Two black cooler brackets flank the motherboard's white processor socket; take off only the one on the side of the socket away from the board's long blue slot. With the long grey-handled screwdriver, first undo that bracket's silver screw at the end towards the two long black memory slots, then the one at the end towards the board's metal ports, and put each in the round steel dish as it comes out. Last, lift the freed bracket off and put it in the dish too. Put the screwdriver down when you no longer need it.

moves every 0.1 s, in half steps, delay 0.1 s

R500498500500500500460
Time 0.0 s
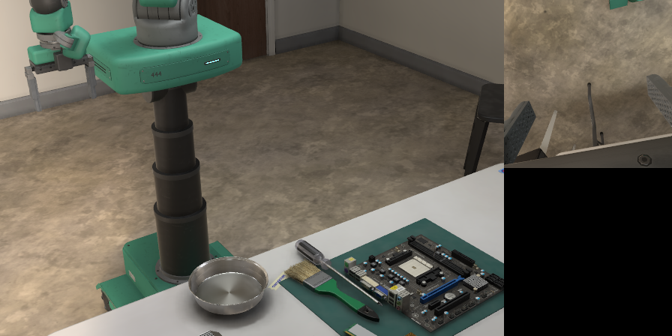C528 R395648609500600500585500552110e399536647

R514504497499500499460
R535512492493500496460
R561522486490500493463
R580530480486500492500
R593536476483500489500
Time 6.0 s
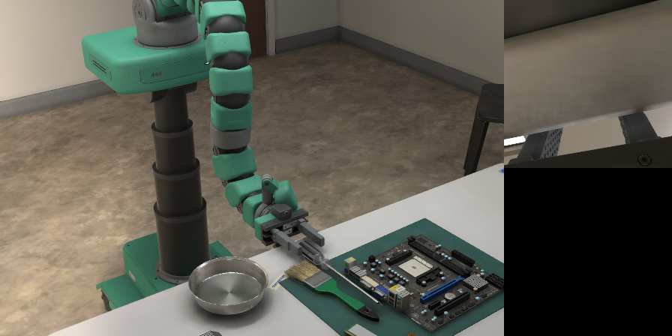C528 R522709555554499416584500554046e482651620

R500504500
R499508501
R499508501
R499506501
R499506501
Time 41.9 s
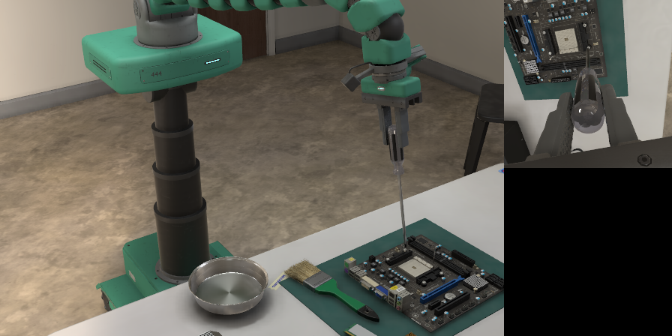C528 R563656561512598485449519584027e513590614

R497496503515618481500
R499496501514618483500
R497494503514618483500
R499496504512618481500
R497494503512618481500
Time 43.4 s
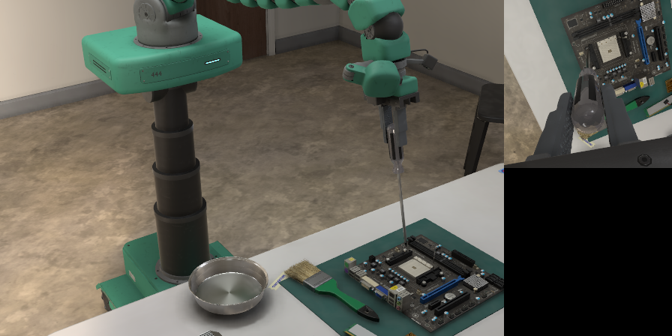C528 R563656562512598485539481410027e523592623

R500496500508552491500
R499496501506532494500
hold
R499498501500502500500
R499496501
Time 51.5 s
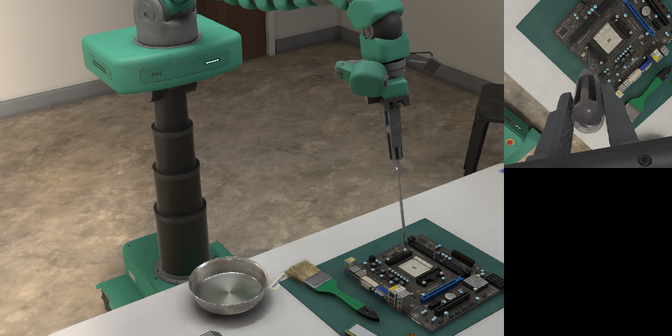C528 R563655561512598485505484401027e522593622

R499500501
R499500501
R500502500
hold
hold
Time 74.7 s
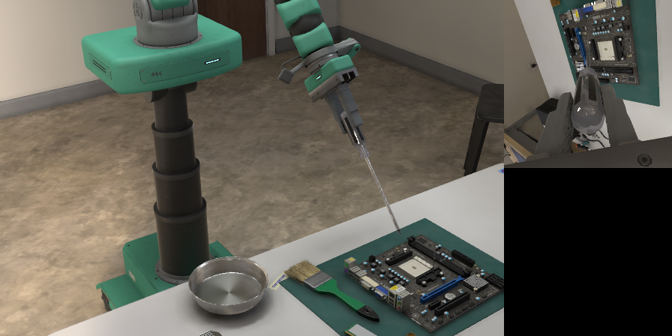C528 R542650566537577449460563566027e496555635

R486508500501522479500
R483512503502522477500e447524483
R484510502502522477500
R484508499502524474500
R480514500502524472500
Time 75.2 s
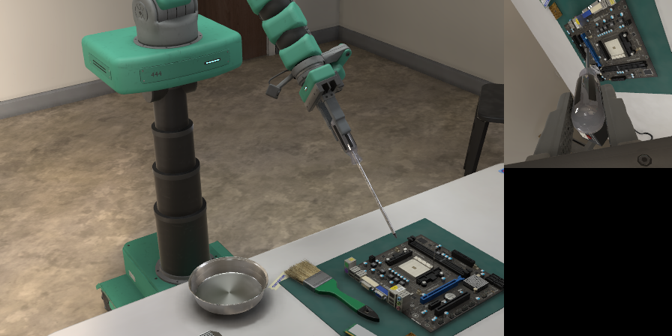C528 R539653566541570442488567573027e483560630

R480518500502524469500
R482522502504524467500
R482522502504524467500
R477528500505526463500e453568499
R474538498505530455500e467560491
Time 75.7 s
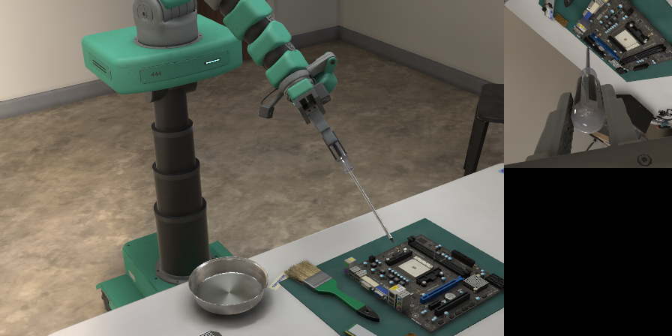C528 R535658566546560435524563574027e464578629

R476544499508530449500e472566489
R476544493506528445500e474578489
R476550493506526442500e486584486
R479560493506524439500e501586482
R480562492503520442500e521582476
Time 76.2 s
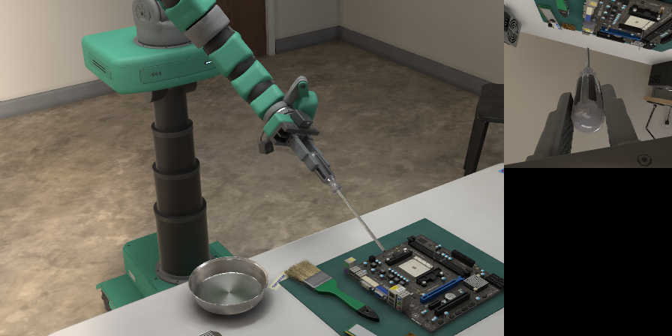C528 R528670564551541424567536565027e457597626

R486562489500516448500e535586481
R487560488498512453500e541594492
R486556486488506466500
R487556485483504478500
R490556482481504485500e568594496
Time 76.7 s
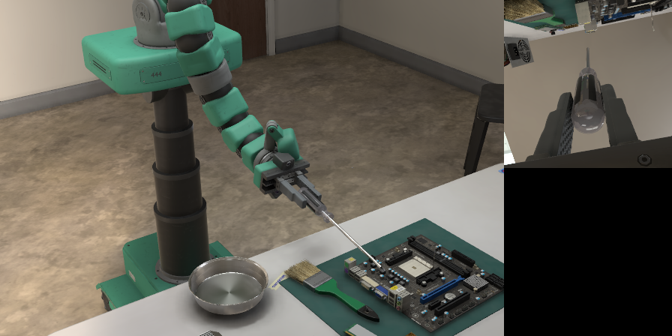C528 R523688561555516418583502556027e465621622

R493556485481504488500
R494552486484502490500
R498544490487502493500
R498540493493502496500
R500536497
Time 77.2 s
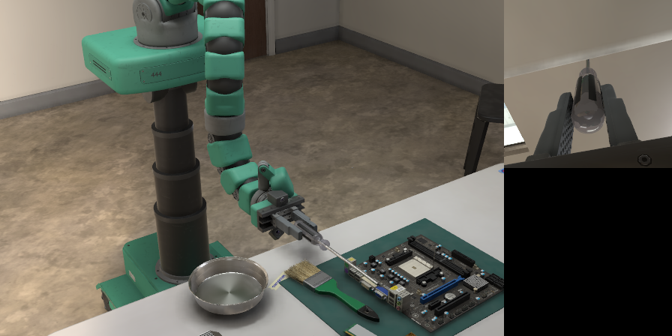C528 R521703557554499416584500554027e480645623

R501524499
R500510500
hold
hold
hold
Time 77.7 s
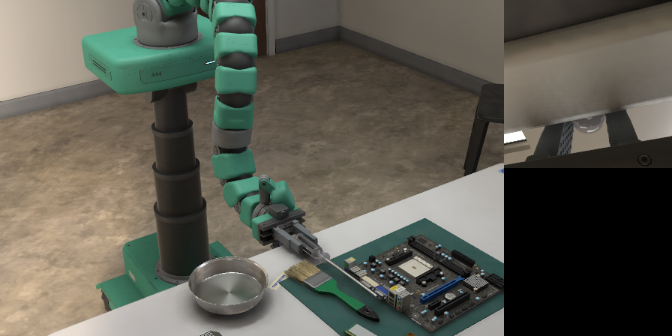C528 R521710557554497416584500554027e484653625

hold
hold
R500500500
R500504500
R499506501
R497504500
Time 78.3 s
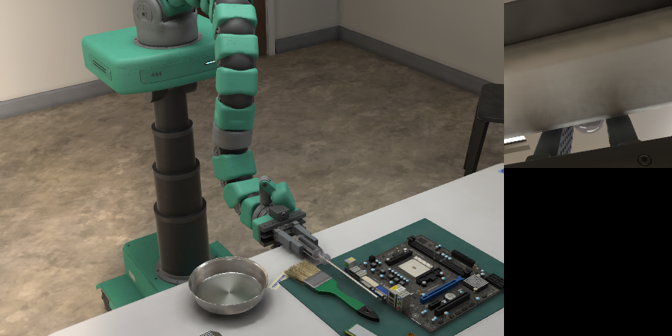C528 R521711557554497416584500554027e485654625

R497504500
R500506500500500500517
hold
R499496501
hold
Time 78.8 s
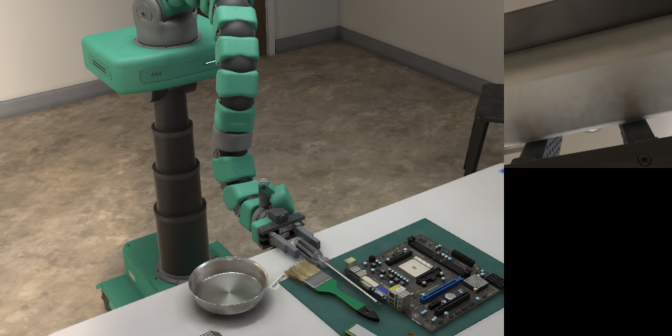C528 R521712556554498416584500554044e485655625

hold
R500498500
hold
hold
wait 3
R497476503506500503500
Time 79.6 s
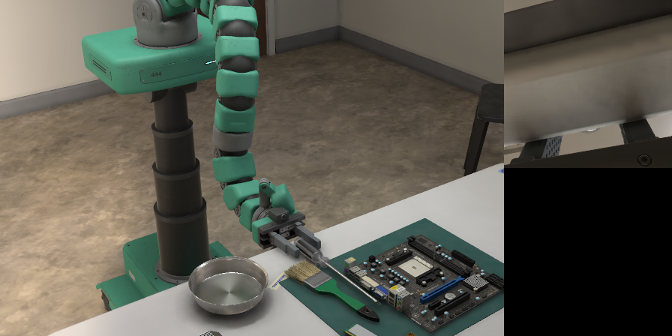C528 R521712557554498416584500554044e485655625

R497456506513502507470
R510446504519502512500
R524452504523500517500e474394492
R540458502527500518500e493396499
R557468502530500518500
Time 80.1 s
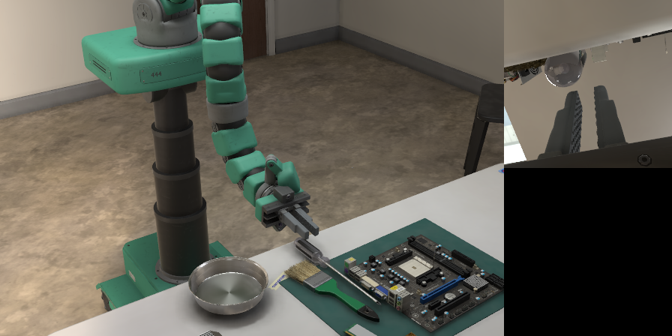C528 R524702557552515416585500553014e479636623

R568474502531500519500
R571478502531500519500
R576484501531500519500
R586488497529500519500
R593502498526500517500
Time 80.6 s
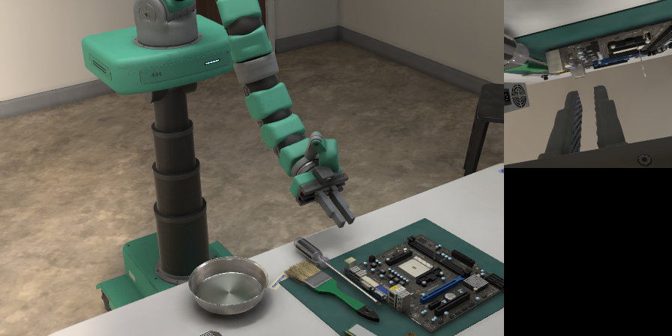C528 R543697557547546425585500553014e491613625

R595512497521500512500
R583518497517500511500
R571514499513500510500
R549514498509502506500
R531514497504502501500
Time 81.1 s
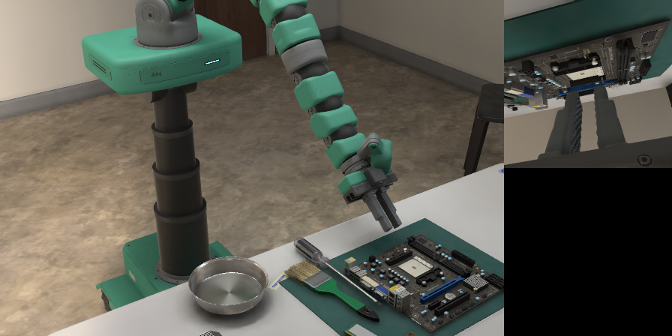C528 R565701556541563434584500554014e515612631

R515516495501500501500
R507516493
R503512494500500500500
hold
hold
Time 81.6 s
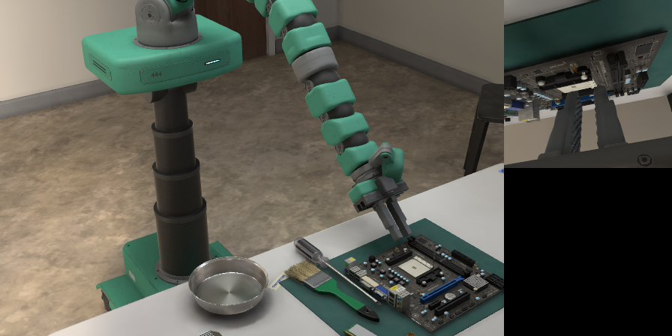C528 R569705555540565435585500553014e521618632

hold
R501508493
R504518484
R504518487
R504510493
R503506494
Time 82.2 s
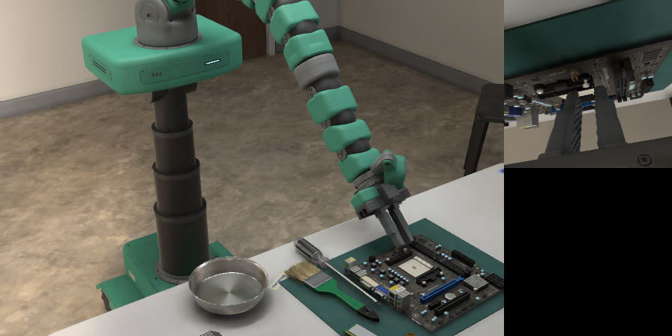C528 R570708552540565435585500553014e522621630

R503506494
hold
hold
hold
hold
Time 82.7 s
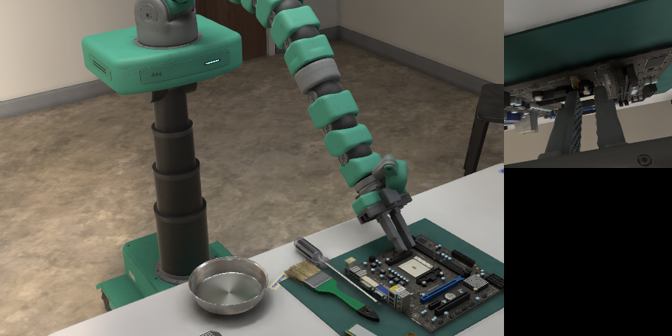C528 R570710551540565435585500553014e522624629

hold
R501498501500500500497
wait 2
R499496501500500500497
hold
R500496500500500500497
